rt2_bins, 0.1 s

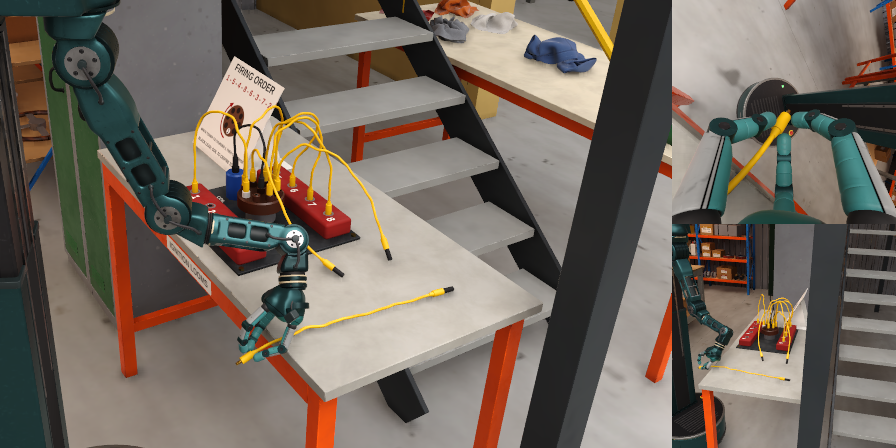R 373 -118 863, -61 -28 -75, -70 62 34, 22, tips 0 -20 152, 16 10 151, -17 10 151. Base. Camera 270 -1473 1952, 17 85 -50, 99 -16 6

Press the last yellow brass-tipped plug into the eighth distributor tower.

0 128 128 128 128 128 128 210 128 128 128 128 128 128 127 129 128 128 128 128
